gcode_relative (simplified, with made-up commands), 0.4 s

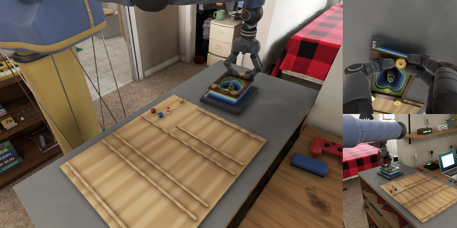R 849 195 938, 0 1 -100, 100 1 0, 25, tips 0 -24 158, 15 25 160, -15 23 160. Camera 953 -727 1438, -35 69 -63, 91 42 -4

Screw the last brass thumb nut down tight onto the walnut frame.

G91 G1 X0.3 Y0.3 Z-0.2 A0.1 B0.0 C4.0 S24.2
